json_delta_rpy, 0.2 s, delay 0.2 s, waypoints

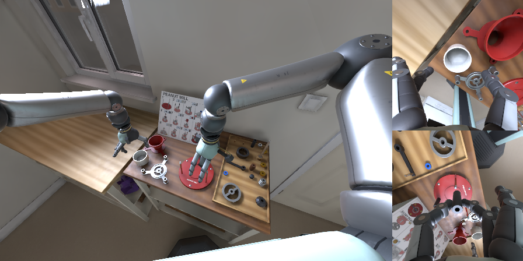R 420 -91 208, -1 2 -100, -72 70 3, 13, tips 0 -17 144, 23 78 145, 0 14 146, -23 78 145. L 606 259 118, 0 -1 -100, 18 -98 1, 96, tips 0 58 145, 23 -99 132, 0 -56 146, -23 -102 129. Base. Camera 136 -9 694, 70 -9 -71, -13 -99 0

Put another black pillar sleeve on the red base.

{"right": {"position": {"x": -0.5, "y": 1.9, "z": -7.7}, "rotation": {"roll": 0.2, "pitch": 0.2, "yaw": -0.3}, "grip": 0.00, "thumb": {"thumb_x": 0.0, "thumb_y": 12.3, "thumb_z": -4.7}, "index": {"index_x": 0.0, "index_y": -0.4, "index_z": 0.2}, "middle": {"middle_x": 0.0, "middle_y": -18.9, "middle_z": -8.0}, "ring": {"ring_x": 0.0, "ring_y": 0.1, "ring_z": -0.1}}, "left": {"position": {"x": 0.3, "y": -1.1, "z": -0.2}, "rotation": {"roll": 0.1, "pitch": 0.0, "yaw": 0.0}, "thumb": {"thumb_x": 0.0, "thumb_y": 0.3, "thumb_z": -0.1}, "index": {"index_x": 0.0, "index_y": -3.4, "index_z": -3.0}, "middle": {"middle_x": 0.0, "middle_y": -0.4, "middle_z": -0.1}, "ring": {"ring_x": 0.0, "ring_y": -0.3, "ring_z": -0.1}}, "base": {"forward": -0.2, "left": 0.3, "turn_left": 0.0}}
